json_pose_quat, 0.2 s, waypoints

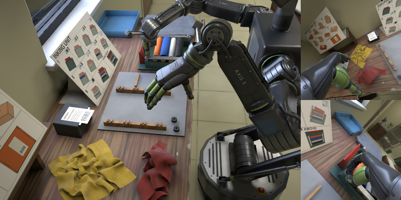R 575 -138 92, 1 0 -100, 28 -96 0, 16, tips 15 30 124, 24 61 125, 6 62 126, -10 43 56, -22 42 51. L 400 447 329, 1 0 -100, -97 -25 -1, 96, tips 15 12 123, 21 -106 124, 4 -106 125, -13 -107 122, -28 -104 102. Base. Camera 347 999 829, 14 -72 -67, -99 -15 -5
{"right": {"position": [0.575, -0.138, 0.092], "rotation": [0.002, 0.990, 0.141, 0.003], "gripper": 0.016, "thumb": [0.015, 0.030, 0.124], "index": [0.024, 0.061, 0.125], "middle": [0.006, 0.062, 0.126], "ring": [-0.010, 0.043, 0.056], "little": [-0.022, 0.042, 0.051]}, "left": {"position": [0.400, 0.447, 0.329], "rotation": [0.003, -0.791, 0.612, -0.002], "gripper": 0.096, "thumb": [0.015, 0.012, 0.123], "index": [0.021, -0.106, 0.124], "middle": [0.004, -0.106, 0.125], "ring": [-0.013, -0.107, 0.122], "little": [-0.028, -0.104, 0.102]}, "base": [0.000, 0.000, 0.000]}

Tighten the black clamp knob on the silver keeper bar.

{"right": {"position": [0.575, -0.137, 0.092], "rotation": [0.002, 0.989, 0.149, 0.002], "gripper": 0.002, "thumb": [0.015, 0.035, 0.123], "index": [0.023, 0.060, 0.125], "middle": [0.006, 0.058, 0.125], "little": [-0.021, 0.041, 0.051]}, "left": {"position": [0.400, 0.448, 0.329]}}
